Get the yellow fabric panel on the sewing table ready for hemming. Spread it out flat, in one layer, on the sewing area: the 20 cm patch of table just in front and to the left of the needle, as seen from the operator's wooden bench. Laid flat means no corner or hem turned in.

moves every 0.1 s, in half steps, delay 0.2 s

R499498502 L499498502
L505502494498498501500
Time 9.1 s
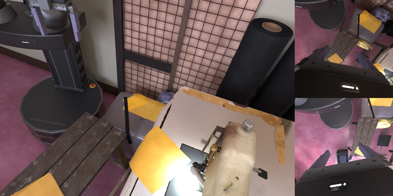C547 R357580395500600500599500483110e306507462 L432594402500600500599500484110e431508484

L516508483496496499500
L534518465491494498500
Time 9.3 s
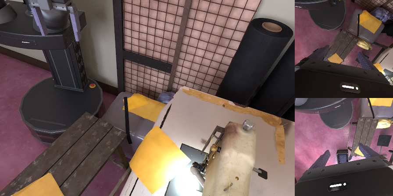C547 R357580395500600500599500483110e306507462 L432594402500600500599500484110e431508484

L551526446487490498500
L564532434484486496500
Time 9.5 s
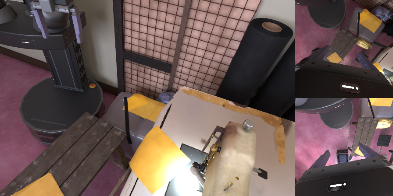C547 R357580395500600500599500483110e307507462 L434596399500600498599500486110e431508483

L571536427482484497500
L574536424480484495500
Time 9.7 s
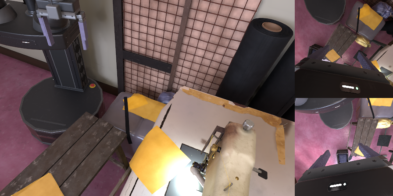C547 R357580395500600500599500483110e306506462 L441599392501600493599498490110e432507479

L573536423480486495500
L573536423480486495500
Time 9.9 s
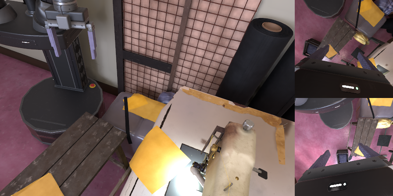C547 R357580395500600500599500483110e306506462 L449603384502599487600497496110e433507473

L574536424480484495500
L574536424480484495500
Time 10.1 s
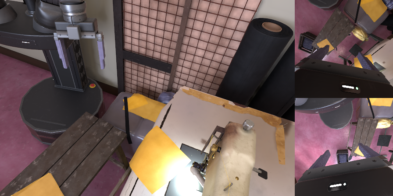C547 R357580395500600500599500483110e306506462 L457608375505598481600496502110e434508466

L574534424480484495500
L576534424480484495500
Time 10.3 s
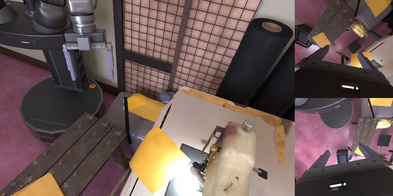C547 R357580395500600500599500483110e306506462 L465612367507596474600495508110e436509459

L574534424480484495500
L574534424480484495500
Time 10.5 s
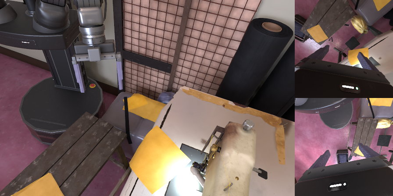C547 R357580395500600500599500483110e306506462 L473616358510594469599494514110e438512451

L574534424480484495500
L574534424480484495500
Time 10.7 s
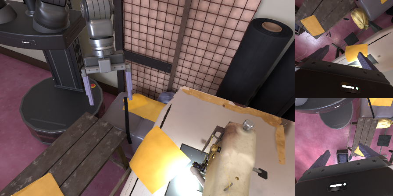C547 R357580395500600500599500483110e306506462 L481620350513592463598494521110e440515444

L574532424480486495500
L574532424480486495500
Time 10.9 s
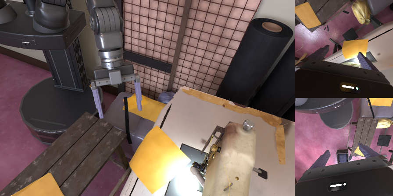C547 R357580395500600500599500483110e306506462 L490625342517589458596494527110e443520437

L572534425480484495500
L569538430480484495500
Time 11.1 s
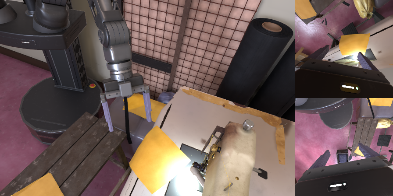C547 R357580395500600500599500483110e306506462 L498629333520586453595495532110e446526430

L563542436480486497500
L555546445482488497500
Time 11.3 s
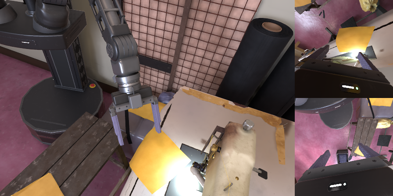C547 R357580395500600500599500483110e306506462 L506633325524582449592496538110e449534424

L545548456484488496500
L532540466489490497500
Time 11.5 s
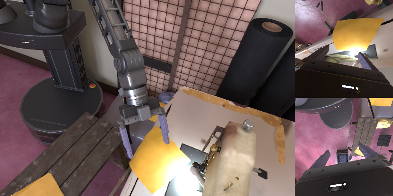C547 R357580395500600500599500483110e306506462 L513638318527579445590498543110e452542419

L521526477491494498500
L511512488
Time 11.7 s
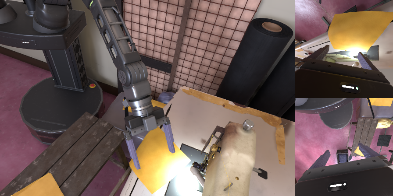C547 R357580395500600500599500483110e306506462 L518644314531576443589499546110e454551416

hold
hold
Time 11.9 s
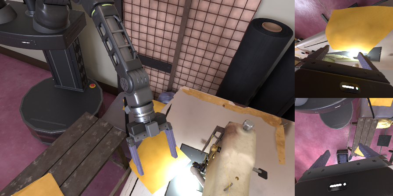C547 R357580395500600500599500483110e306506462 L520647311532575442588500548110e455556414

hold
hold
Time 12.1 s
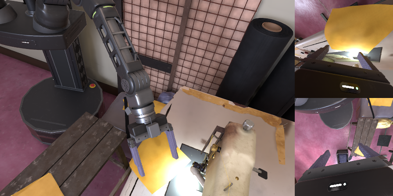C547 R357580395500600500599500483110e306506462 L520647311532574441588500548110e455557414

hold
L496494501
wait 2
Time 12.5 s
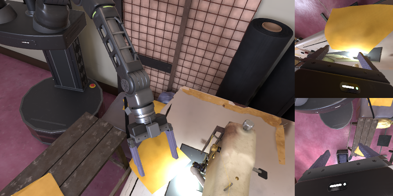C547 R357580395500600500599500483110e306506462 L520647311532574441588500548110e455557414

hold
L504504505
